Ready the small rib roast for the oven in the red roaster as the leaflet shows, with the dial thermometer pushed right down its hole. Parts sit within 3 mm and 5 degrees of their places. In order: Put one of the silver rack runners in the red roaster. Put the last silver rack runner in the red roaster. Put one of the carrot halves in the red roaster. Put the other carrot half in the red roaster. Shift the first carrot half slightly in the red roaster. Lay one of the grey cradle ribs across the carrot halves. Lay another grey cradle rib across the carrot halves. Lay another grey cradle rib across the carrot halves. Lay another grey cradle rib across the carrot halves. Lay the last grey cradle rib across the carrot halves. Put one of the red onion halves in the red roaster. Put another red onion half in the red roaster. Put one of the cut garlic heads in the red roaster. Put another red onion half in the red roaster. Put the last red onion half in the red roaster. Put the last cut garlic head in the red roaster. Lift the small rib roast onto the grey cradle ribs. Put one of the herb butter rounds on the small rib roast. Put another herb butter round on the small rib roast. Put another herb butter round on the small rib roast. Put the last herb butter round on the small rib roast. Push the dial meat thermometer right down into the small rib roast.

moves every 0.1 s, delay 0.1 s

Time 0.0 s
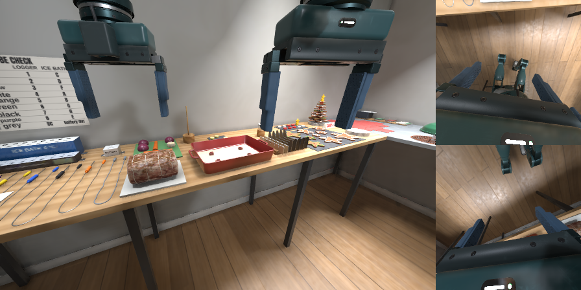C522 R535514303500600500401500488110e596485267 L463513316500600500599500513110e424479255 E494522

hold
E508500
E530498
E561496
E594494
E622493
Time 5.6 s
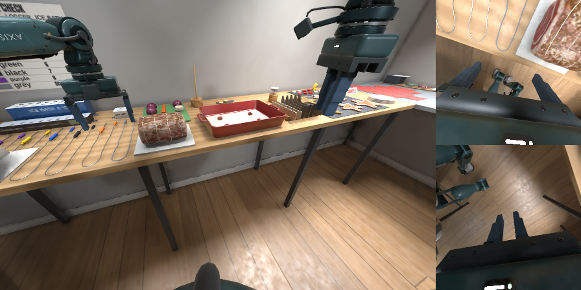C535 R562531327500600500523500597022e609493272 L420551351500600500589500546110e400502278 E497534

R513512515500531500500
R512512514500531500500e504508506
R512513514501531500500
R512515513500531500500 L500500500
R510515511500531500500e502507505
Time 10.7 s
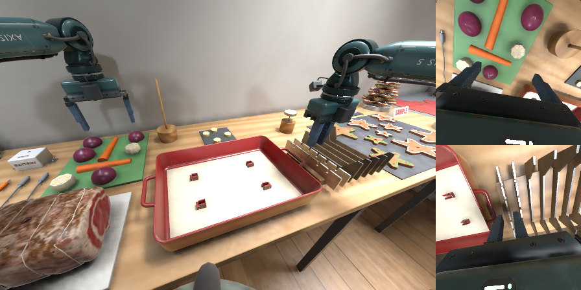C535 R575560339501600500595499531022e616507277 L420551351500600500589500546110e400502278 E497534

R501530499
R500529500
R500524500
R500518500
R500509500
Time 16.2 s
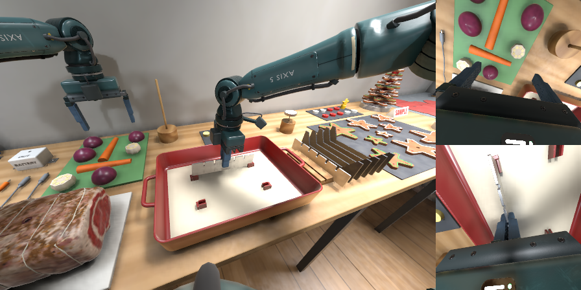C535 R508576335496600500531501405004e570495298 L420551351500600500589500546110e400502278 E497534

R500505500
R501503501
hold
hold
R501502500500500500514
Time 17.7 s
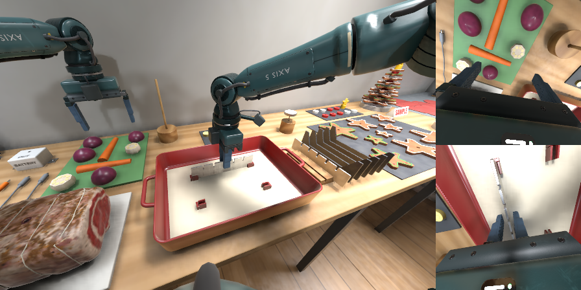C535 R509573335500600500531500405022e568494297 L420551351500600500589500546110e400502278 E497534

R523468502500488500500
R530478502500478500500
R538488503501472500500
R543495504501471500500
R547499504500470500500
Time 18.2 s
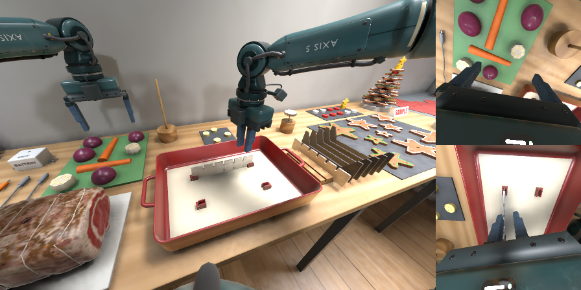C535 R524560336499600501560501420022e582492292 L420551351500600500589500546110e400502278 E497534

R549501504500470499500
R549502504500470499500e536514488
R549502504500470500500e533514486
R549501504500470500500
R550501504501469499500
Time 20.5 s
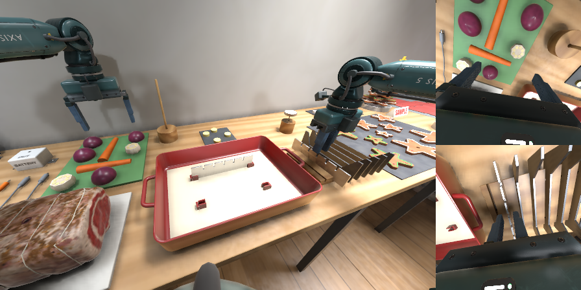C535 R582568341500600500595500531022e620514276 L420551351500600500589500546110e400502278 E497534

R500519500
R500513500
R500506500
hold
hold
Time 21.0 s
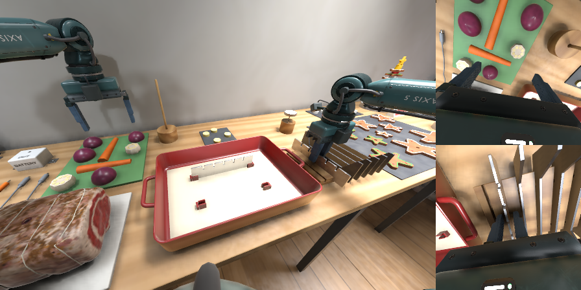C535 R582576341501600500595499532022e622518277 L420551351500600500589500546110e400502278 E497534

R500500500500500500478
hold
hold
hold
hold
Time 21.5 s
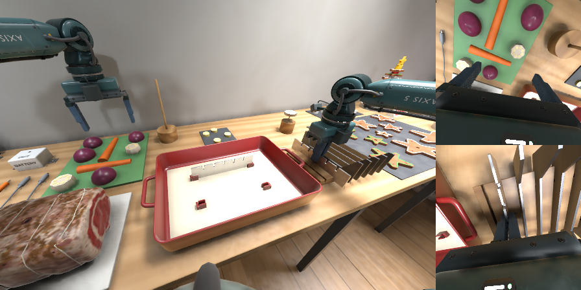C535 R582576341501600500595499532004e622518277 L420551351500600500589500546110e400502278 E497534

hold
R500491500
R499481500
R497467499
R494459497500498500500
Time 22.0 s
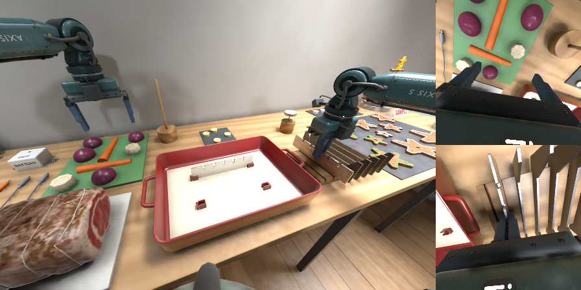C535 R582571341501600500595499532004e621517277 L420551351500600500589500546110e400502278 E497534

R484465493500489500500
R473478488500480500500
R463491484500474500500e491489505
R458498482500471500500e489490507
R455501481500470500500e488492510
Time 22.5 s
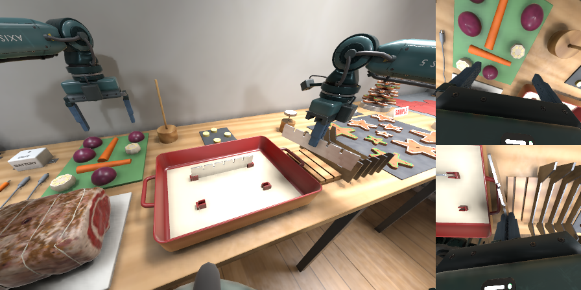C535 R569558335501600500581499559004e618511278 L420551351500600500589500546110e400502278 E497534

R455502481500469501500e486493512
R455502480499469501500
R455502480499470500500
R455502481500470500500
R455502481500470501500
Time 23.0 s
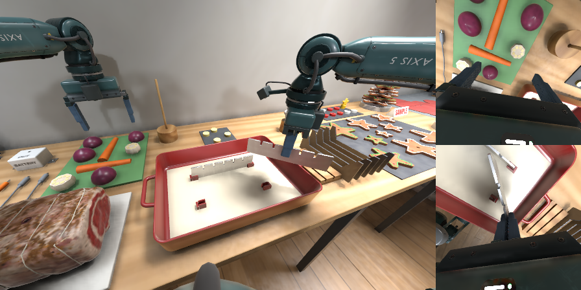C535 R545558325501600500536500593004e609507285 L420551351500600500589500546110e400502278 E497534

R455502481500470501500e474492516
R456502481499471501500e472492516
R457502481500471501500
R460503483500472501500
R473508489500481500500
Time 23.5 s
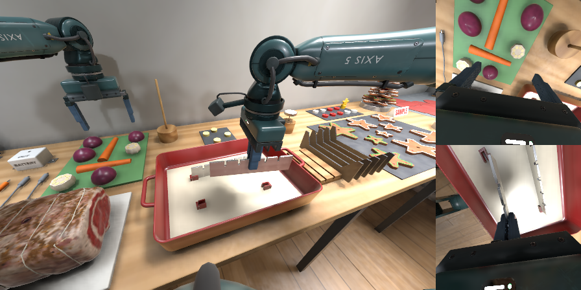C535 R521560315500600500482500598004e595503294 L420551351500600500589500546110e400502278 E497534

R486511494500491500500
R496509498
hold
hold
R500500500
hold
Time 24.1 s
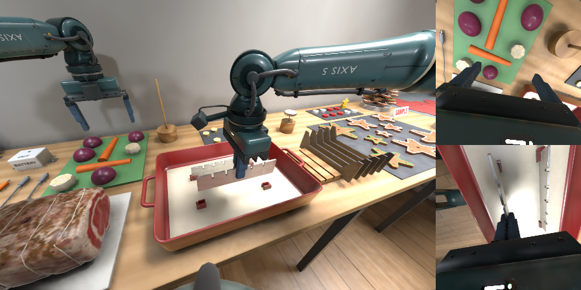C535 R515563312500600500469500595004e589504298 L420551351500600500589500546110e400502278 E497534

hold
R499507499500500498500
R498515498501500496500
R498518499
R499518500
R500516500
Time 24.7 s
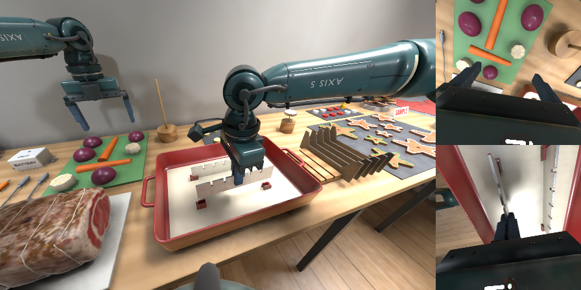C535 R515569312504600501469500595004e586505299 L420551351500600500589500546110e400502278 E497534

R500513499e498502502
R497508499
R495503499
R497503499499500501500
R500504500499500502500
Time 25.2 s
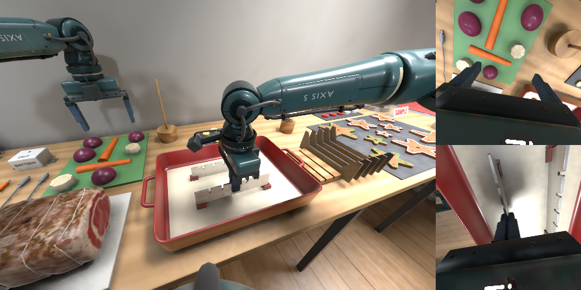C535 R513574312503600501469500595004e585507301 L420551351500600500589500546110e400502278 E497534

R501505500499500503500
R502505501499500503500
R502506501499500503500
R503507501
R503506501500500500500
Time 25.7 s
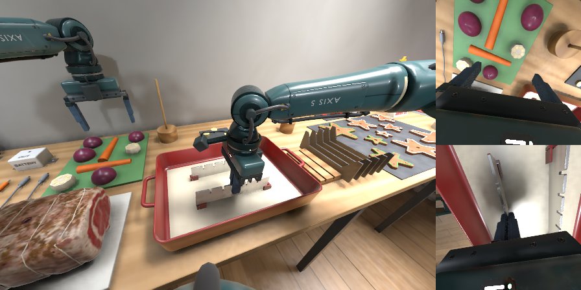C535 R514576312495600498469500595004e589510301 L420551351500600500589500546110e400502278 E497534

R503507501
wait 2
R501504500
R500501500
R498501499
R497501499
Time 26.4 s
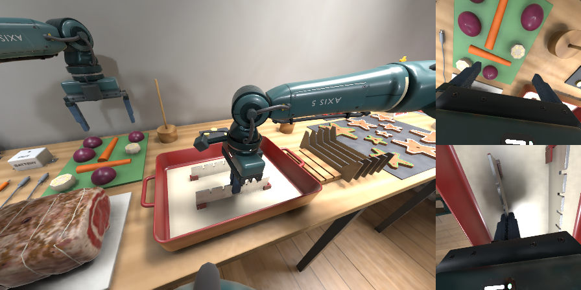C535 R514576312495600498469500595004e590510301 L420551351500600500589500546110e400502278 E497534

hold
R499502500
R500504500
R501505500
R502506500
R503507501
hold
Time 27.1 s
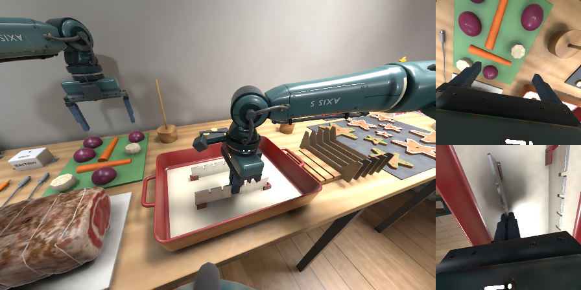C535 R513576312495600499469500595004e590510301 L420551351500600500589500546110e400502279 E497534

hold
R503499501
R503490501
R502479500
R501473500
R501476500e500488493
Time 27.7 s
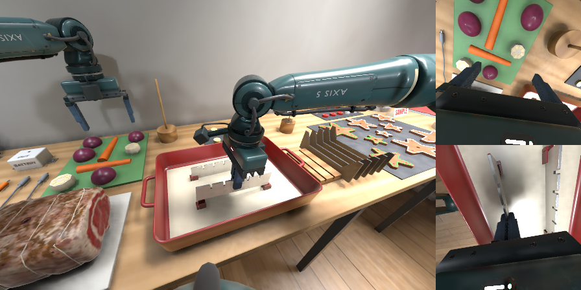C535 R514571312496600498469500595004e590509300 L420551351500600500589500546110e400502278 E497534

R500481501
R500488500
hold
R500499500
hold
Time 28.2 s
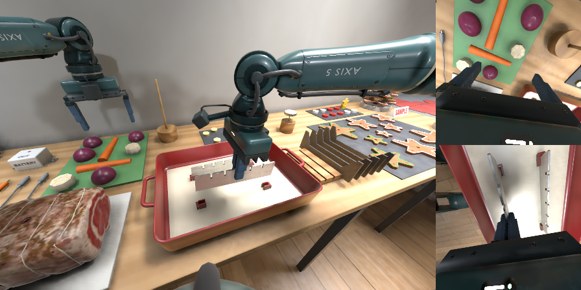C535 R514563312496600498469500595004e590505298 L420551351500600500589500546110e400502278 E497534

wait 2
R501502500501500497500
R502506501502500494500
R502511501503500492500
R502514501503500491500
R501515500502500494500
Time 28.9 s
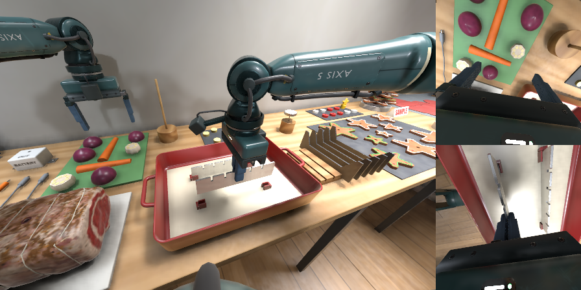C535 R515566312503600501469500595004e587504299 L420551351500600500589500546110e400502278 E497534

R500514500
R500513500
R499512499
R497508499
R496504499
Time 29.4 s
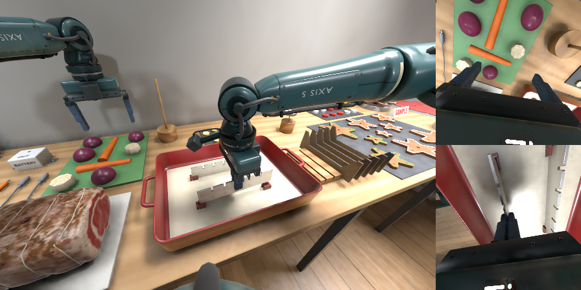C535 R515574312508600503469500595004e583506301 L420551351500600500589500546110e400502278 E497534

R497502499500500502500
R498503499499500504500
R498504499498500505500
R499505500498500504500
R500506500499500504500
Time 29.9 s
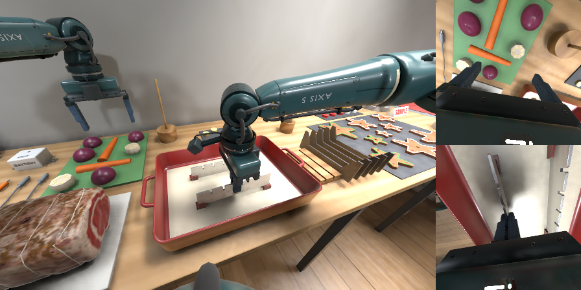C535 R515575312504600502469500595004e585507301 L420551351500600500589500546110e400502278 E497534

R500506500499500504500
R500505500
R500503500
hold
hold
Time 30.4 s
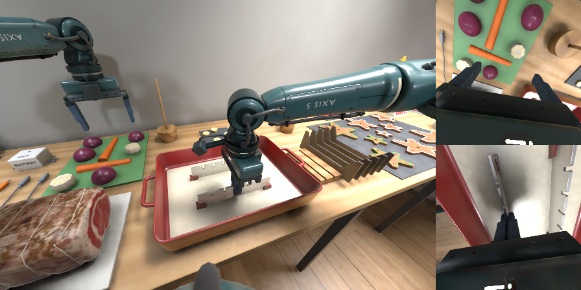C535 R515578312500600500469500595004e588510301 L420551351500600500589500546110e400502278 E497534

R500502500500500501514
hold
hold
hold
hold
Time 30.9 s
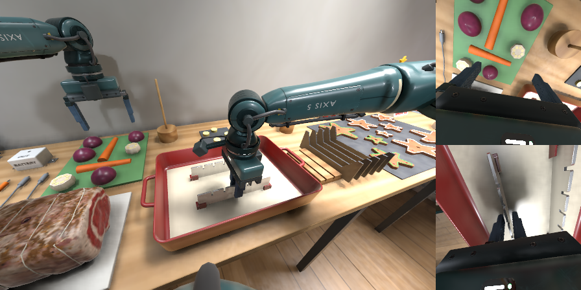C535 R515578312500600500469499595018e588510301 L420551351500600500589500546110e400502278 E497534

hold
R500491500 L499501499499495500460
R502480501e502489494 L498502497499489501460
R508467503e507485489 L497503495498481501460
R516460505e514487486 L496503494498475501500e496505500
R528463510e522494483 L495504494497472501500
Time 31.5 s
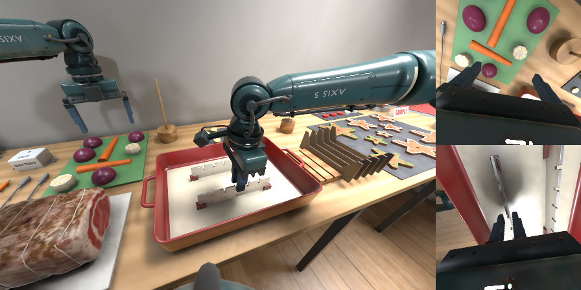C535 R517568313499600500469499595018e592505297 L419552349499600498577502563109e399503278 E497534

R538471515e529500482 L495505494497471501460
R546481517e532507482 L496505494496470501460
R549489518e532510481 L496505494496470501460
R550493519 L496506494496471502464e496506500
R550493519 L497506494497471502500e494507500
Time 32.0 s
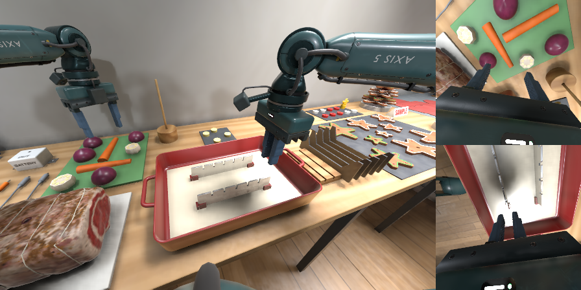C535 R537557320499600500469500595018e605507289 L417554346500600492538507592069e399503278 E497534

R551493519 L497507495497470501500
R550493519 L497506496497470501500
R550493519 L497507496497471501500
R550493519 L497510495497473502500e494507499
R549494519 L495520494498483501500e489512497
